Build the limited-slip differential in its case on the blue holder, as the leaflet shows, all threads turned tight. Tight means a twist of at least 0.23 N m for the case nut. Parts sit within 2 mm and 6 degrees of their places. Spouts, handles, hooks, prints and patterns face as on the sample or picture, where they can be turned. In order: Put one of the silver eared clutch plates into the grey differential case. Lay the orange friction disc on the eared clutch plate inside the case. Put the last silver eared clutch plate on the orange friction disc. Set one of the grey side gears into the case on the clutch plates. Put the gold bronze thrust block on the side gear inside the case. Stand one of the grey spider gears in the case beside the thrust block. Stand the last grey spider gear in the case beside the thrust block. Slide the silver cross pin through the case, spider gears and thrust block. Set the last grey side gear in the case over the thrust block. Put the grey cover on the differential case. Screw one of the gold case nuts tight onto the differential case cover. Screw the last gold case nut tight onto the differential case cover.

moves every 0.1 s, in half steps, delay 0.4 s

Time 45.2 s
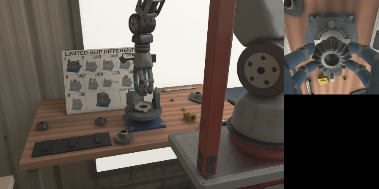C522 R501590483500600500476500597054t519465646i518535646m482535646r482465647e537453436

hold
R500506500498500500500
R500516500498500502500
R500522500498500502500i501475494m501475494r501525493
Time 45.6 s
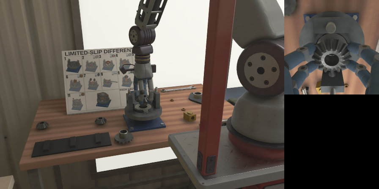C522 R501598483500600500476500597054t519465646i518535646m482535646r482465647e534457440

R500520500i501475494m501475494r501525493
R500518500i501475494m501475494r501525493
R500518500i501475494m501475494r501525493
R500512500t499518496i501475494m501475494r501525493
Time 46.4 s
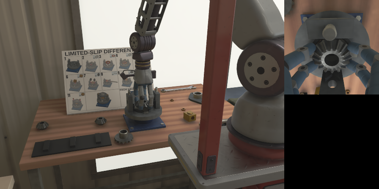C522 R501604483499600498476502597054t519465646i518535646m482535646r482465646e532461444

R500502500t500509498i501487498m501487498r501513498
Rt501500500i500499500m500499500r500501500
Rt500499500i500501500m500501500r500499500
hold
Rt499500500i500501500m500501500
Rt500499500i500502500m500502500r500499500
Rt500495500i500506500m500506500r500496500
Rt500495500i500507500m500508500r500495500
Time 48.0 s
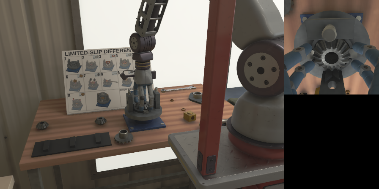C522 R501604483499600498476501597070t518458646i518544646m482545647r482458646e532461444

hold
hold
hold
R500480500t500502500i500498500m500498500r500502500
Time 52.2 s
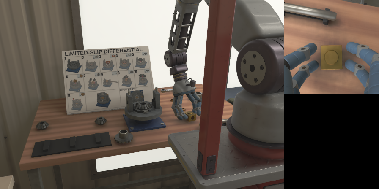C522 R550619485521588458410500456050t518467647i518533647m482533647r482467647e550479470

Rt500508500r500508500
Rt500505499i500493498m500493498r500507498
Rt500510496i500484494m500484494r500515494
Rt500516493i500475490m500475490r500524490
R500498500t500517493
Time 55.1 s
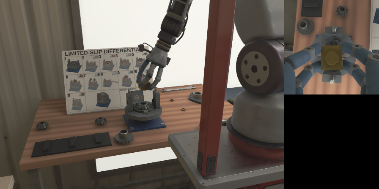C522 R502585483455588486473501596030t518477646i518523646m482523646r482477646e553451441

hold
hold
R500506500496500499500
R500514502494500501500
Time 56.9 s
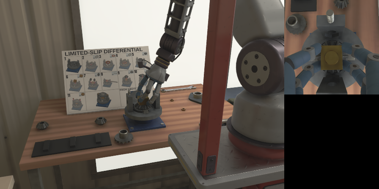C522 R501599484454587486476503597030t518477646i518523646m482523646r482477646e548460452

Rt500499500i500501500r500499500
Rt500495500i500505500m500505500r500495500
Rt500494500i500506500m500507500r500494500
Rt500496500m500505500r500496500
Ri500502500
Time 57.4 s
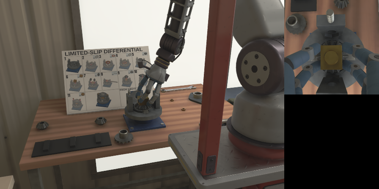C522 R501599484454587486476503597035t518475646i518525647m482525647r482475646e548460452

hold
hold
R500482500t500496500i500504500m500504500r500496500
R498458500t500493500i500507500m500507500r500492500
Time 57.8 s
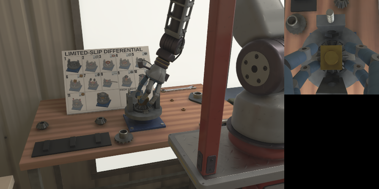C522 R501599484454587486476503597045t518469646i518531647m482531647r482470646e548460452

R494428499500500502500t500490500i500510500m500510500r500489500
R482414498499500504500t500491500i500509500m500509500r500490500
R456414496498500508500
R426432493497500512500
R402468490496500518500
R390498489495500523500i500501500
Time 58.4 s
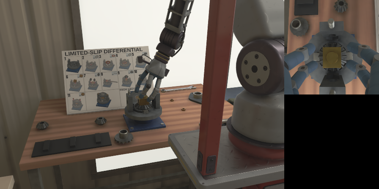C522 R501592484453587486476503597058t518463646i518537647m482537647r482463646e549456447

R388524489494500525500
R390534489494500525500
R392540490497500524500
R392544490497500524500
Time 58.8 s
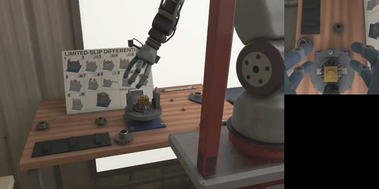C522 R488578482447583484476503597069t518457646i518542647m482542647r482457646e548451440

R390544489496500526500
R389544491494500525500
R391544492494500525500
R392544490496500526500
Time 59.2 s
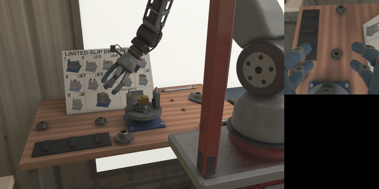C522 R465584480434573481475502597069t518457646i518543647m482543647r482457646e536460446

R392544490496502526500
R390544489496502526500
R391546492495500523500
R392546490495500521500
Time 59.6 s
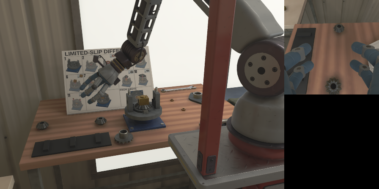C522 R443592478423561479474502597069t518457646i518543647m482543647r482457646e523473451

R395542491498500518500
R402540490499502514500
R421532494
R446524496
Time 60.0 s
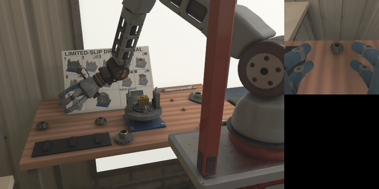C522 R420600475415546477474501597069t518457646i518543647m482543647r482457646e509490454

R472512498
hold
R500502500500500500500
hold
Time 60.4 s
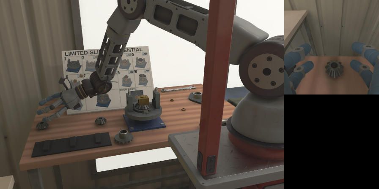C522 R401607473411538476474500597069t518457646i518543647m482543647r482457646e499506452

hold
R500514500
R502528502500502500500
R502538502
R500536500
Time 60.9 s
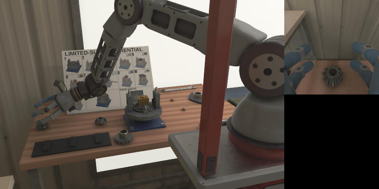C522 R397608473410538476474500597069t518457646i518543647m482543647r482457646e497508451

R500534500
R500528500
hold
R500506500
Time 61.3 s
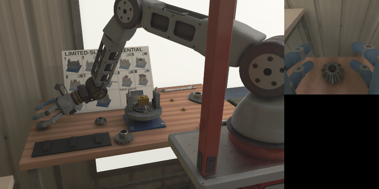C522 R397613473410538477475500597069t518457646i518543647m482543647r482457646e496512452

hold
hold
Rm500488500r500511501
Rr500510501
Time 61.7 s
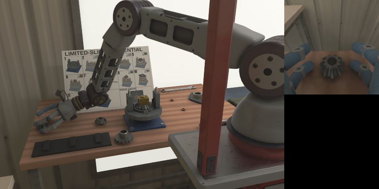C522 R397619473410538477475500597069t518457646i518543647m482543647r482457646e495517453

Rm500489500r500510501
Rm500490500r500511500
Rm500490500r500511500
Rm500490500r500511499
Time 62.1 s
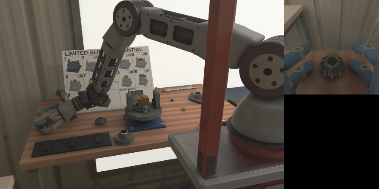C522 R397619473410538477475500597069t518457646i518543647m482541647r482459646e495517453

Rm500489499r500512499
hold
hold
R500482500m500489498
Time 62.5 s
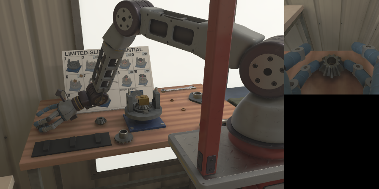C522 R397619473410538477475500597069t518457646i518543647m482530647r482470647e495517453

R504460501500502498500
R520432502502502490500
R540420503505502479500
R561418504509504461500
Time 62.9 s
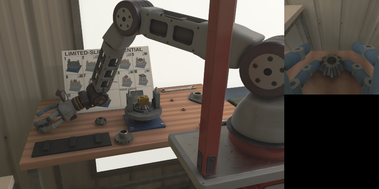C522 R397619473410538477475500597069t518457646i518543647m482529648r482471648e495517453

R573428504512506445500
R570442506511510443500
R560458506510514449500
R548472505508516457500
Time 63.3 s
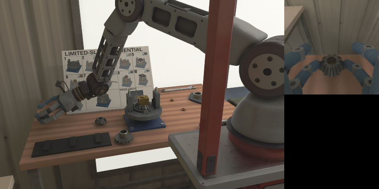C522 R401608474413544479476500597069t518457646i518543647m482529648r482471649e499503451

R540476503506516463500
R536482504504516466500
R534484502503516470500
R534484504502518472500
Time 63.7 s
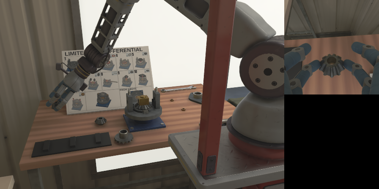C522 R415596475433573488483501599069t518457646i518543647m482529648r482470649e507480442

R534484504500520471500
R536482504498524471500
R540482503498528471500
R547480502497534469500
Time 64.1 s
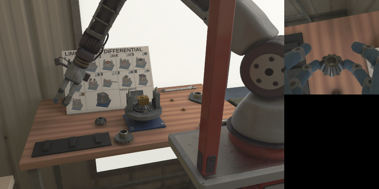C522 R423593476450587496494500600069t518457646i518543647m482529648r482470649e509472436

R552478506493540466500
R560474507490550463500
R564474508486558464500
R564474508485562468500
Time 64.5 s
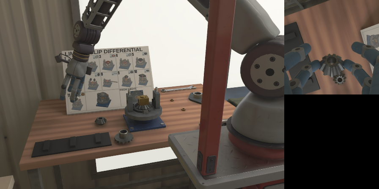C522 R431590476468595502509501600069t518457646i518543647m482529648r482470649e510468433

R561476510484564472500
R560476507483566476500
R558476507480566481500
R558478507481568485500
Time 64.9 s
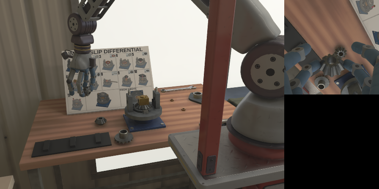C522 R443585477492600502541501591069t518457646i518543647m482529648r482470649e511467431

R554478508482568490500
R552480506483568492500
R552480508485568494500
R552482506486570497500
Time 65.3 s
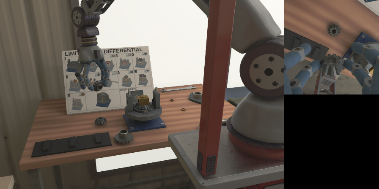C522 R456580479508599490577501564069t518457646i518543647m482529648r482471649e514467435

R550482505488570499500
R550484505490570500500
R548486505489568502500
R548490505491568502500
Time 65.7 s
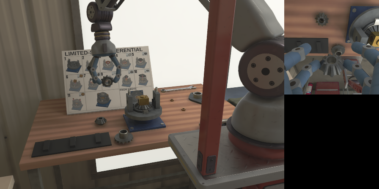C522 R467576480505597475598501521069t518457646i518543647m482529648r482470649e521464439

R548492505493570503500
R549496503495570503500
R551500503495570503500
R553508502498570502500
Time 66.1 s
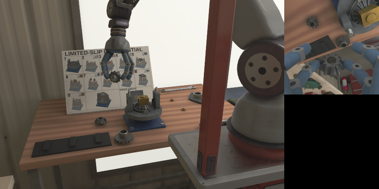C522 R476573481491594469596500472069t518457646i518543647m482529648r482471649e531458440

R553520502498570502500
R549542501500566500500
R542562503500560500500
R529562500500540500500
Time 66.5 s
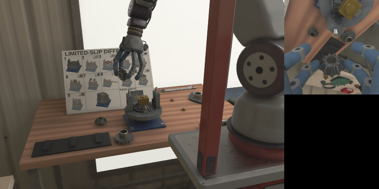C522 R486572482474593474572500430069t518457646i518543647m482529648r482471649e542452437

R515552499500520500500
R504530499
R500512500500502500500
R500498500
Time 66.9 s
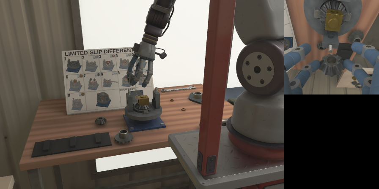C522 R495580482464593488532500405069t518457646i518543647m482529648r482470649e547449436

hold
hold
hold
R500504500
